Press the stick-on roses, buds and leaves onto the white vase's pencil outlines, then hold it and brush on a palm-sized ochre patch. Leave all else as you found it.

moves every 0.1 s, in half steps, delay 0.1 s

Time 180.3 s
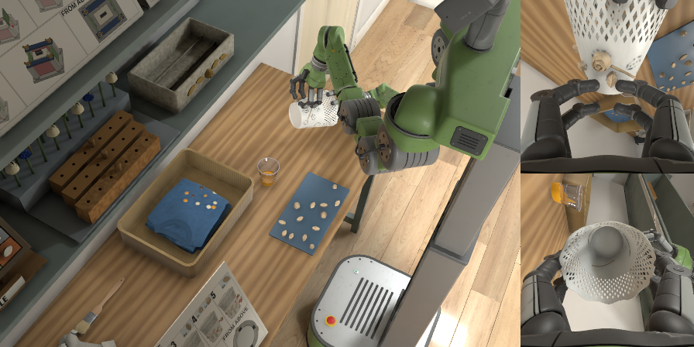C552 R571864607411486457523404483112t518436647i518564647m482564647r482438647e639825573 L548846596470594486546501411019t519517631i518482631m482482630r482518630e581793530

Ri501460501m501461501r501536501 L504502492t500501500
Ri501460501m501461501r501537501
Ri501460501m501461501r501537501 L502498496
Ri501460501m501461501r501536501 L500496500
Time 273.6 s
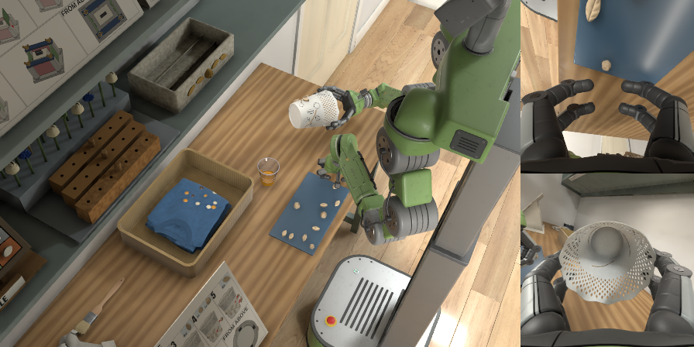C552 R571864606410487457465460585112t518435647i518563647m482564647r482438647e638821577 L580892555506594533402500518035t518525631i518475631m482475630r482525631e596825461

Ri502461501m502459501r502538501 L503510497
Ri502460501m502459501r502537501 Le500516494
Ri502460501m502459501r502537501
Ri502461501m502459501r502537501 L500498497
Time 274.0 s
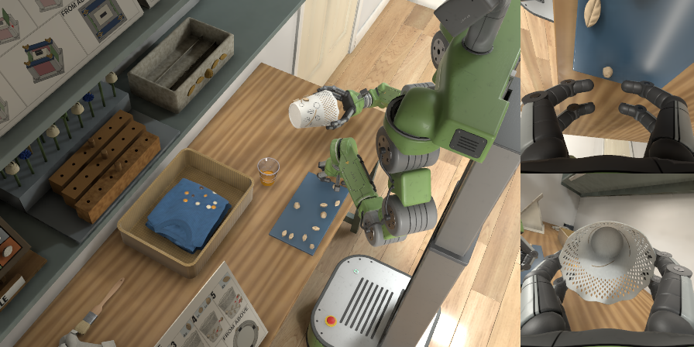C552 R571864607410487457466460585112t518435647i518563647m482564647r482438647e638821577 L580895555506594533402500519035t518525631i518475631m482475630r482525631e596827460

Ri502461501m502459501r502538501
Ri502461501m502459501r502538501 L500500497t500497500i500503500m500503500r500497500
Ri502460501m502459501r502537501 L502510499t500495500i500505500m500505500r500495500
Ri502460501m502459501r502537501 L502520499i500505500r500495500
Ri502461501m502459501r502537501 L502522499t500497500i500505500m500505500r500495500
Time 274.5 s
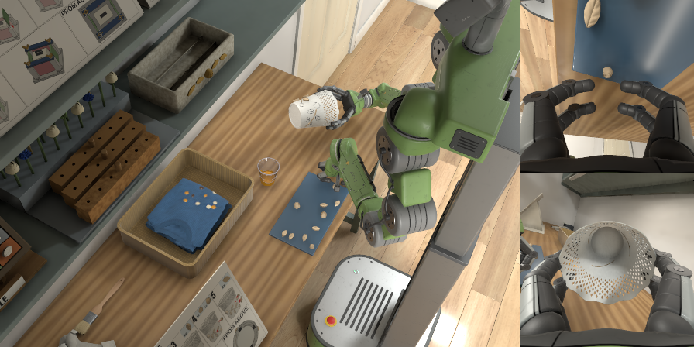C552 R571864606410487457466460585112t518435647i518564647m482564647r482438647e638821577 L580896555506594533402500519030t518523631i518477631m482477630r482523631e596827460

Ri502461501m502459501r502538501 L502518499503500500500t500498500i500505500m500505500r500495500
Ri502461501m502459501r502538501 L502512499t500498500i500505500m500505500r500495500
Ri502460501m502459501r502537501 L500506497t500497500i500505500m500505500r500495500
Ri502460501m502459501r502537501 L500502497500500500500t500496500i500505500m500505500r500495500
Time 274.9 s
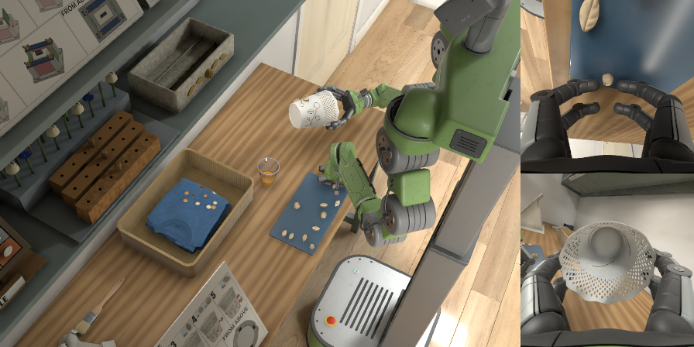C552 R571864607410487457466460585112t518435647i518564647m482564647r482438647e638821577 L580900555506594534402500519021t518519631i518483631m482483630r482517631e596827460

Ri502460501m502459501r502537501 Lt500496500i500505500m500505500r500495500
Ri502461501m502459501r502538501 Lt500496500i500505500m500505500r500495500
Ri502461501m502459501r502538501 Lt500496500i500505500m500505500r500495500
Ri502460501m502459501r502537501 Lt500500499i500501499m500505500r500495500
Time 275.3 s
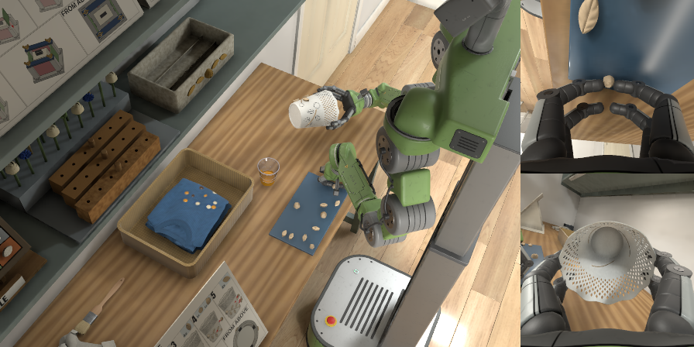C552 R571864606410487457466460585112t518435647i518564647m482564647r482438647e638821577 L580900555506594534402500519011t518515631i518488631m482489630r482511631e596828461

Ri502460501m502459501r502537501 Li500500499m500505500r500495500
Ri502460501m502459501r502537501 Lt500499499i500502499m500501500r500499500
Ri502461501m502459501r502538501 Lt500495498i500507497m500504497r500496497
Ri502461501m502459501r502538501 Lt500492497i500511494m500508494r500492494
Ri502460501m502459501r502537501 Lt500491495i500514492m500510493r500490493
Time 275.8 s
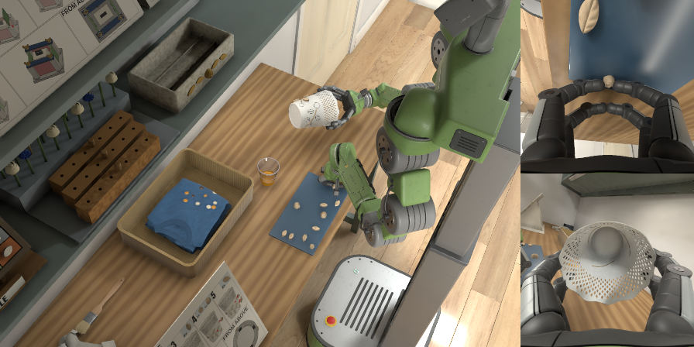C552 R571864607410487457466460585112t518435647i518564647m482564647r482438647e638821577 L580900555506594534402500519009t518514631i518489631m482494629r482506630e596828460

Ri502460501m502459501r502537501 L502498499t500493496i500512493m500508495r500492495
Ri502460501m502459501r502537501 Lt500495498i500509496m500504498r500496498
Ri502461501m502459501r502538501 L502496499t500496497i500507496m500503498r500497498
Ri502461501m502459501r502538501 L502492499
Ri502460501m502459501r502537501 L502488499
Ri502460501m502459501r502537501 L500482497t501496498
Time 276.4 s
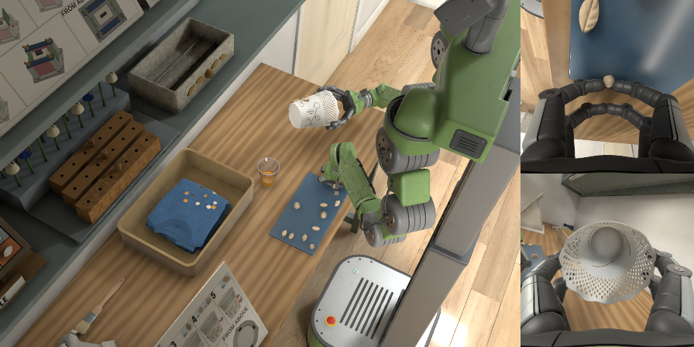C552 R571864606410487457466460585112t518435647i518564647m482564647r482438647e638821577 L580899555506594534402500519009t518514631i518489631m482494629r482506629e596827460

Ri502460501m502459501r502537501 L494456505499498498500e500500506
Ri502461501m502459501r502538501 L485426516499494496500e496496517
Ri502460501m502459501r502538501 L471402530498488494500t500495497i500508496r500496498
Ri502460501m502459501r502537501 L460392539498484494500t500494497i500509495m500505498r500495497
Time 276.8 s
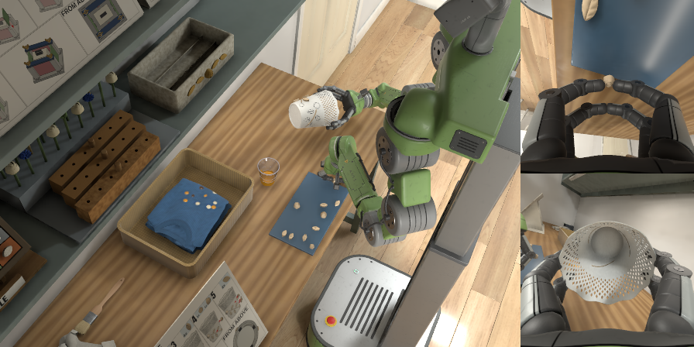C552 R571864606410487457465460585112t518435647i518564647m482564647r482438647e638821577 L579891557507594534401501517009t519514631i518489631m482494629r482506629e595827461

Ri502460501m502459501r502537501 L451390541496480493500t500493496i500510494m500506496r500494496
Ri502460501m502459501r502538501 L447392542495476494500i500511493m500507496r500493496
Ri502460501m502459501r502538501 L444394542495474497500t500492495i500512492m500508495r500492495
Ri502460501m502459501r502538501 L444394545496472498500t499491495i500514492m500509495r500491495
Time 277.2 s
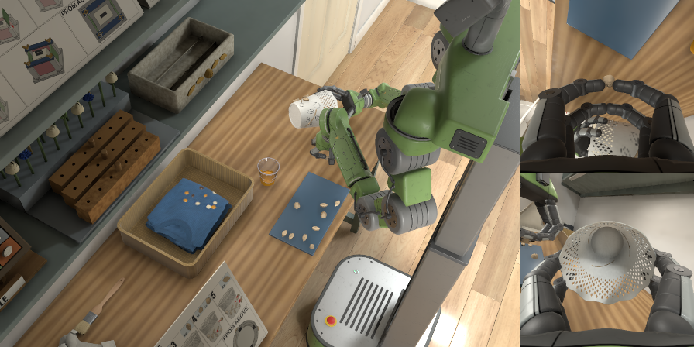C552 R571864607410487457466460585112t518435647i518564647m482564647r482438647e638821577 L568867566506595532400507501009t519514631i518489631m482494629r482506629e590821477

Ri502460501m502459501r502537501 L443398551497468503500t499493496i500510494m500506497r500494497
Ri502460501m502459501r502537501 L444404558498466504500t500495498i500507497m500503499r500497499
Ri502460501m502459501r502538501 L447418574500466506500
Ri502460501m502459501r502538501 L449432588501468507500i500507496
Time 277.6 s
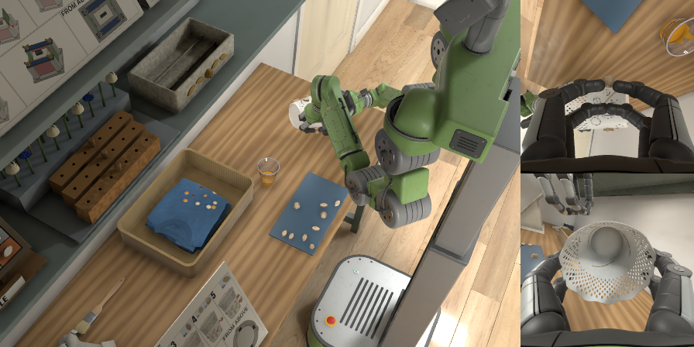C552 R571864606410487457466460585112t518435647i518563647m482564647r482438647e638821577 L558849576500595531402506481009t518514631i518489631m482494629r482506629e585814488

Ri502460501m502459501r502538501 L456458597504470507500t500495497i500508495r500496498
Ri502460501m502459501r502537501 L464482596505474509500i500509494m500505497r500495497
Ri502460501m502459501r502537501 L476508568505482506500t500494496i500510494m500506496r500494496
Ri502460501m502459501r502538501 L490520535504490505500t500493495i500511493m500507495r500493495
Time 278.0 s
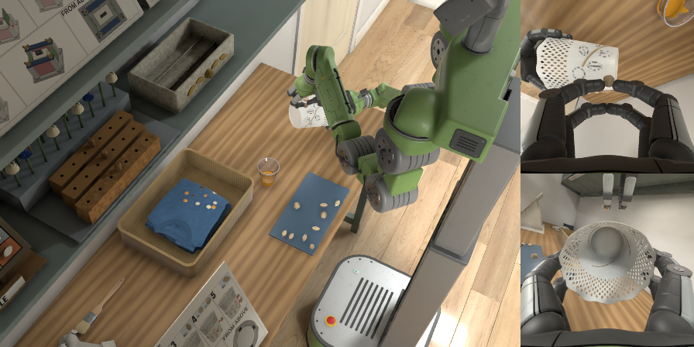C552 R571864607410487458466460585112t518435647i518563647m482564647r482438647e638821577 L548840595489595530408502461009t519514631i518489632m482494629r482506630e580805507

Ri502460501m502459501r502538501 L498520510t500492495i500512492m500508495r500492495
Ri502460501m502459501r502538501 Li501511493m500507496r500493496
Ri502460501m502459501r502537501 L500502497t500495497i501508495m500503498r500496498
Ri502460501m502459501r502537501 Lt500496497i501507496r500497498
